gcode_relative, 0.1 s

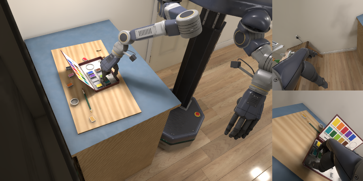R 463 -315 51, -6 2 -100, 90 -44 -6, 22, tips 15 21 124, 15 73 125, 6 43 71, -10 41 62, -21 39 56. L 537 282 247, 0 0 -100, -100 0 0, 96, tips 15 12 123, 21 -106 124, 4 -106 125, -13 -107 122, -28 -104 102. Base. Camera 1093 145 877, -58 -28 -76, -51 86 8

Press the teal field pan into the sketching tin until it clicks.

T1 G91 G1 X-0.4 Y0.3 Z-2.9 A0.2 B0.1 C0.0 S22.7
T1 M100 (middle) 0.0 -0.9 0.3
T1 M100 (ring) 0.0 0.5 1.4
T1 M100 (little) -0.4 -0.2 1.9
